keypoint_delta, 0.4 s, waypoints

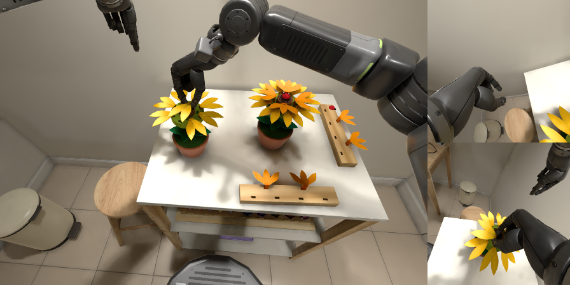R -62 328 380, -7 99 -12, -88 -1 48, 2, tips 15 34 124, 16 58 126, 7 43 73, -10 40 64, -21 39 58. L -212 265 544, 0 100 0, 27 0 -96, 8, tips 15 -31 125, 16 -63 126, 7 -44 74, -10 -41 66, -21 -39 59. Base. Head 5 49. Camera 1358, 0 79 61, 100 0 0

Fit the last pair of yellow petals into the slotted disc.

R472523494498500502505500496t500502500i500498500m500500500r500500500l500500500 L501500500498499504500499495t500500500i500500500m500500500r500500499l500500500 B500500500
